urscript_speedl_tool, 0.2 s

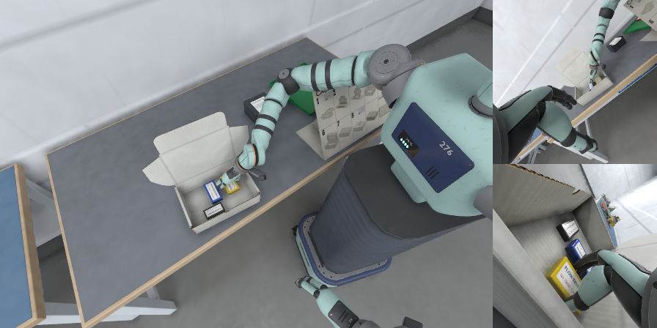R -108 821 438, -13 96 23, -88 0 -47, 58, tips 13 3 105, 18 74 105, 4 74 105. L 122 580 29, -18 97 19, 66 26 -70, 68, tips 13 1 104, 17 -79 105, 3 -79 105. Base. Camera 842, -4 84 54, 100 5 0

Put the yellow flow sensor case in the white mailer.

speedl(in_tool([-0.023, 0.001, -0.074, 0.00, 0.00, 0.00]), a=5) # right
rq_move(69) # right
set_thumb([0.000, 0.000, 0.000]) # right
set_index([0.000, 0.000, 0.000]) # right
set_middle([0.000, 0.000, 0.000]) # right
speedl(in_tool([0.000, 0.000, 0.000, 0.00, 0.00, 0.00]), a=5) # left
rq_move(39) # left
set_thumb([0.000, 0.000, 0.000]) # left
set_index([0.000, 0.000, 0.000]) # left
set_middle([0.000, 0.000, 0.000]) # left
set_base([0.000, 0.000, 0.00])
